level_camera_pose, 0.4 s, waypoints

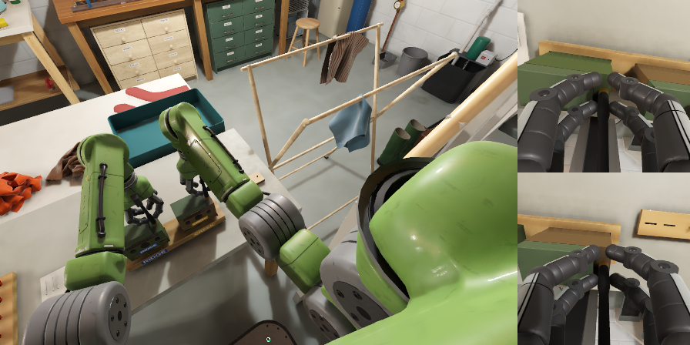R -176 614 430, 0 100 0, 77 0 63, 4, tips 19 -11 146, 18 10 146, -18 13 147, -18 -14 147. L -318 615 337, 0 100 0, 77 0 63, 5, tips 18 11 147, 18 -10 146, -18 -14 147, -18 14 147. Base. Camera 1623, 0 78 62, 100 0 0
R456653358500600500577500563004t500500500i500500500m500500500r500500500 L421654334500600500577500563005t500500500i500500500m500500500r500500500 B500500500

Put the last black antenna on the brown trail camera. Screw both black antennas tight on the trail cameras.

R458653359499600500598500520007t500499500i500502500m500497500r500505499 L422654335500600500598500520007t500501500i500498501m500504499r500496499
